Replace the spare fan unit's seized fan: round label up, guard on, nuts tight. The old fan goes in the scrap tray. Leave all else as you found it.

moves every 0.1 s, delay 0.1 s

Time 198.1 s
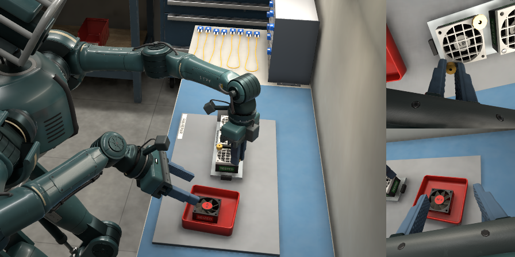C535 R506695472581557511514500401068e416661407 L535714520500600501558500581017e482668573

L500500500500454500500
L500500500500446500500
L500500500500444500500
L500500500500444500500
L500500500500444500500
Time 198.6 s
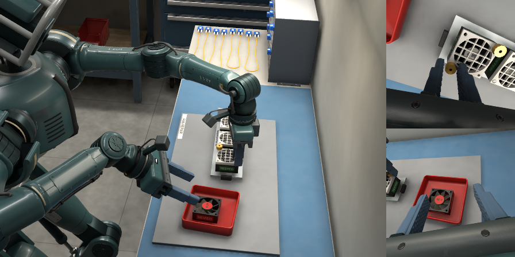C535 R506695472581557511514500401068e416661407 L535714520500600501485499599021e482668573

L500500500500444500500
L500500500500444500500
L500500500500444500500
L500500500500444500500
L500500500500444500500
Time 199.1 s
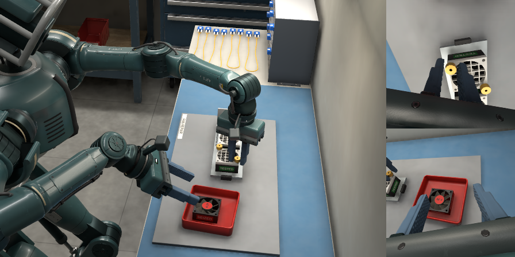C535 R506695472581557511514500401068e416661407 L535714520499600500409499541021e482668573

L500500500500445500500
L500500500500444500500
L500500500500444500500
L500500500500444500500
L500500500500444500500
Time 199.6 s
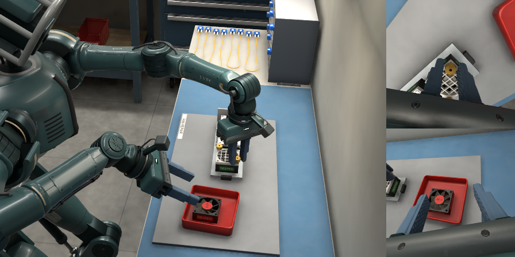C535 R506695472581557511514500401068e416661407 L535714520500600500416500445021e482667573

L500500500500444500500
L500500500500444500500
L500500500500444501500
L500500500500444501500
L500500500500443500500
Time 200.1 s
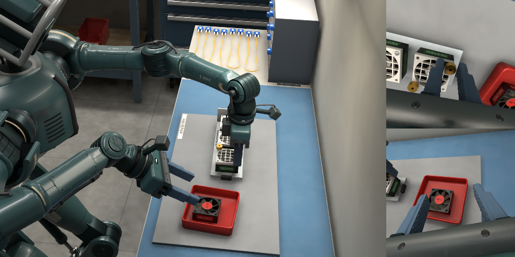C535 R506695472581557511514500401068e416661407 L535714520500600500500500400021e482667574

L500500500500444500500
L500500500500444500500
L500500500500444500500
L500500500500444500500
L500500500500444500500
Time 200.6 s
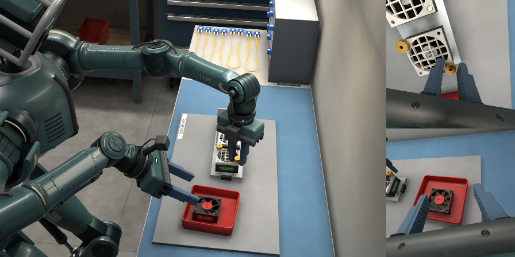C535 R506695472581557511514500401068e416661407 L535714520500600500585500447021e482667574

L500500500500444501500
L500500500500446501500
L500500500500459500500
L500500500500472500500
L500500500500486500500
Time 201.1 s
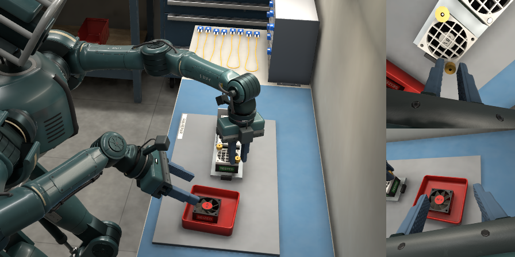C535 R506695472581557511514500401068e416661407 L535714520500600500593500536021e482666574

hold
hold
hold
L500500500500503500478
L499499500500509500500
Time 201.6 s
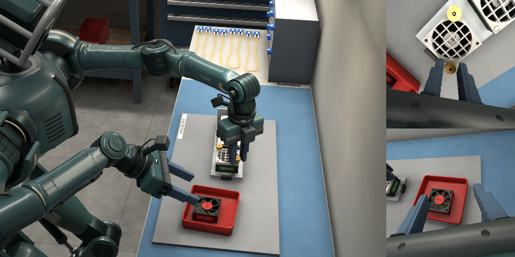C535 R506695472581557511514500401068e416661407 L535714520500600500588500547021e482666574

L499499500500526500500
L500500500500545500500
L500500500500554500500
L500500500500556500500
L500499500500556500500
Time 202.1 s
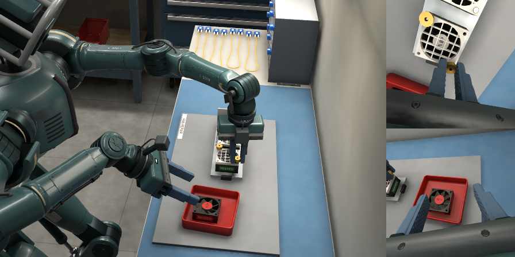C535 R506695472581557511514500401068e416661407 L535714520500600500600500493014e482666574

L500499500500556499500
L500500500500556499500
L500500500500557499500
L500500500500556500500
L500500500500557500500
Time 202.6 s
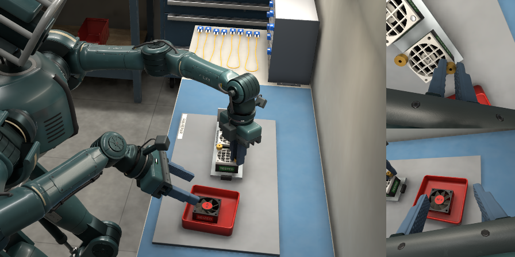C535 R506695472581557511514500401068e416661407 L534714520500600500548500412014e482667574

L501500500500556500500
L501500500500556499500
L500500500500556499500
L500500500500556500500
L500500500500556500500
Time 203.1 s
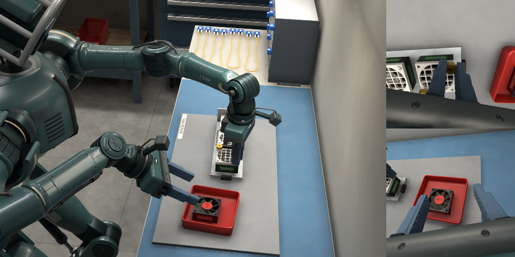C535 R506695472581557511514500401068e416661407 L534714520500600500451500413014e483667574

L500500500500556500500
L500500500500557500500
L500500500500557500500
L500500500500557499500
L500500500500557499500
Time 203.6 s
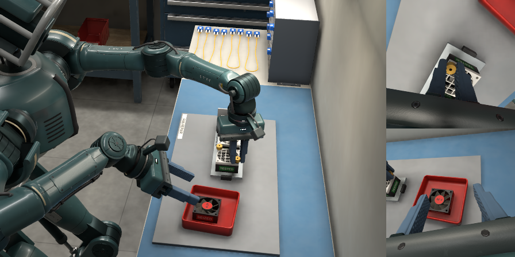C535 R506695472581557511514500401068e416661407 L535714520500600500400500494014e483668574

L500500500500556500500
L500500500500556500500
L500500500500556500500
L500500500500557500500
L500500500500556500500
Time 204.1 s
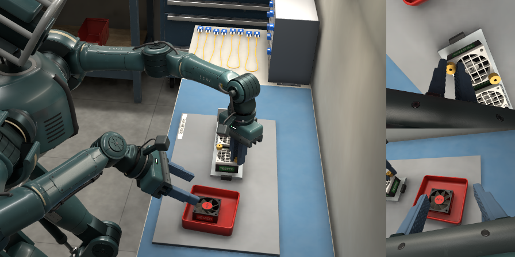C535 R506695472581557511514500401068e416661407 L535714520500600500442500582014e483668574

L500500500500554499500
L500500500500542499500
L500500500500529500500
L499500500501520500500
L500500500501518500500
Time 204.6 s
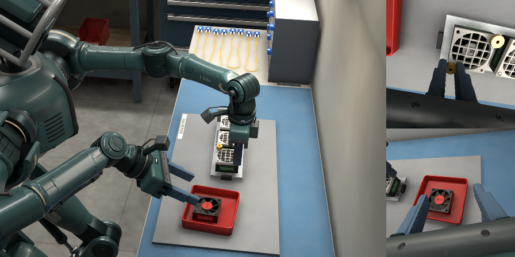C535 R506695472581557511514500401068e416661407 L535714520500600500520500598014e483668574

L500500500500519500500
L500500500500519500500
L500500500500519500500
L500500500500519500500
L500500500500512500500
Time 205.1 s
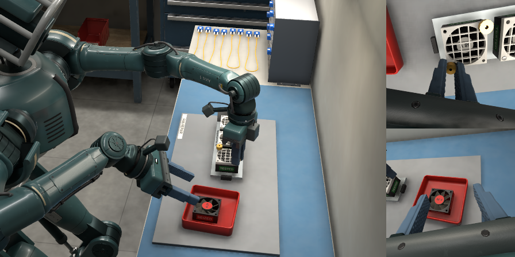C535 R506695472581557511514500401068e416661407 L535714520500600500551500586013e483668574

hold
hold
L500500500500494500510
L500500500500486500508
L500500500500470500500
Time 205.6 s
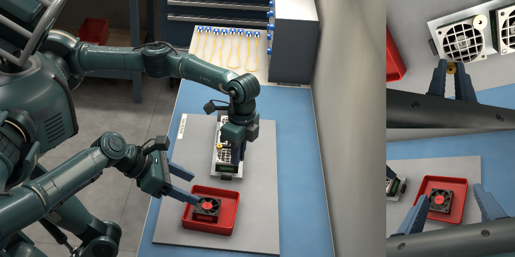C535 R506695472581557511514500401068e416661407 L535714520500600500558500581016e483668574

L500500500500454500500
L500499500500446500500
L500499500500445500500
L500500500500444500500
L500500500500444500500
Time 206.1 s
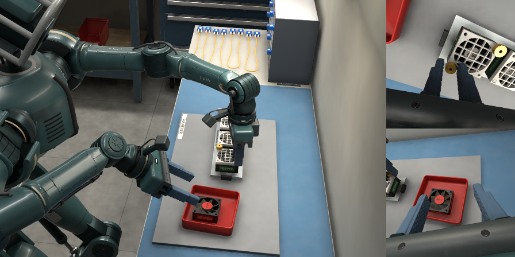C535 R506695472581557511514500401068e416661407 L535714520500600500485500599021e482668574

L500500500499444500500
L499500500499444500500
L500500500500444500500
L500500500500444500500
L500500500500444500500
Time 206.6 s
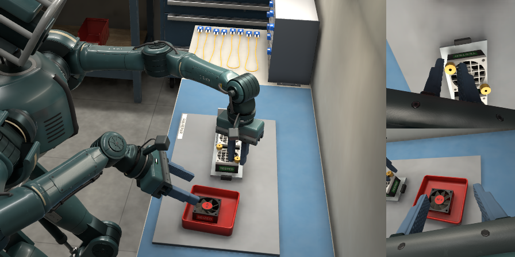C535 R506695472581557511514500401068e416661407 L535714520500600500409500541021e483668574

L500500501500444500500
L500500500500444500500
L500500499499444500500
L500500500499445500500
L500500500500445500500
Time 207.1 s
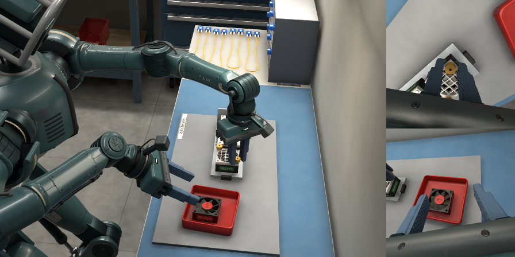C535 R506695472581557511514500401068e416661407 L534714520500600500417500445021e482667574

L500500500500444500500
L500500500500443500500
L500500500500445500500
L500500500500445500500
L500500500499444500500
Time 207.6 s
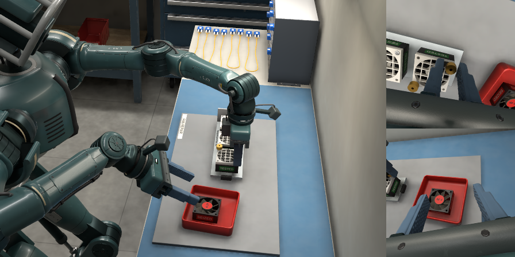C535 R506695472581557511514500401068e416661407 L535714520500600500501500400021e482667574

L500500500499444500500
L500500500500444501500
L500500500500444501500
L500500500500445500500
L500500500500445500500
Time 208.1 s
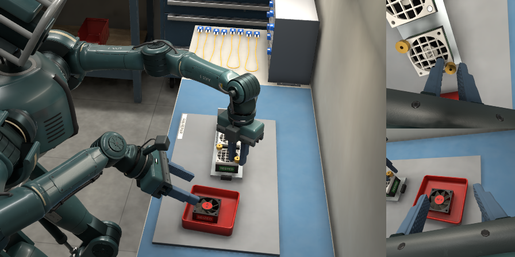C535 R506695472581557511514500401068e416661407 L535714520500600500585500447021e482667574

L500500500500444500500
L500500500500447500500
L500500500500458500500
L500500500500473500500
L500500500500486500500
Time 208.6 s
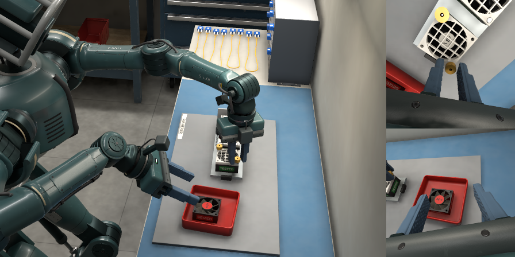C535 R506695472581557511514500401068e416661407 L535714520500600500594499535021e482666574

L500500500500495500500
hold
hold
L500500500500503500478
L500500500500509500500
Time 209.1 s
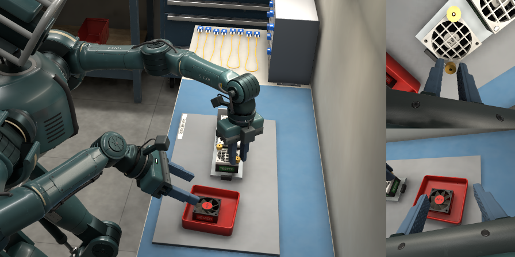C535 R506695472581557511514500401068e416661407 L535714520500600500588499547021e482666574

L500500500500527500500
L500500500500544500500
L500500500500554500500
L500500500500556500500
L500500500501557500500
